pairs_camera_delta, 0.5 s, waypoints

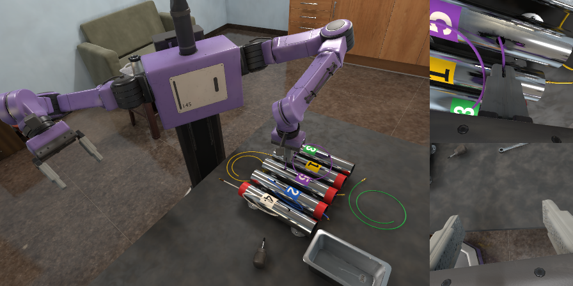R -334 68 649, 66 74 9, -58 59 -56, 94. L 250 48 892, 21 66 72, -80 -31 51, 2. Base. Camera 737, -13 -75 -65

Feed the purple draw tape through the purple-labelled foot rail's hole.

R: position x=+0 y=+0 z=+0 | L: position x=-4 y=+8 z=-3 rotation rx=+1.5 ry=-3.8 rz=-5.6 grip=+16 | base forward=+0 left=+0 turn_left=+0.0
